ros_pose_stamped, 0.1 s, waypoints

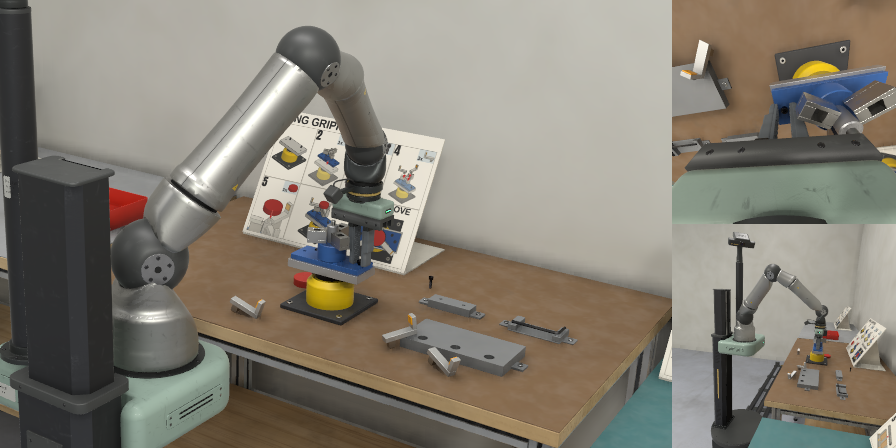R 552 -61 964, 0 0 -100, 6 100 0, 15. Base. Camera -1106 -1050 1691, 80 50 -32, 55 -84 4
pose: {position: {x: 0.5522, y: -0.0609, z: 0.9636}, orientation: {x: -0.030, y: -1.000, z: 0.000, w: 0.001}}
gripper: {position: 0.0154}
base: {forward: 0.0000, left: 0.0000, turn_left: 0.000}

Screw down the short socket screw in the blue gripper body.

pose: {position: {x: 0.5524, y: -0.0618, z: 0.9627}, orientation: {x: -0.029, y: -1.000, z: 0.000, w: 0.001}}
base: {forward: 0.0000, left: -0.0001, turn_left: 0.000}
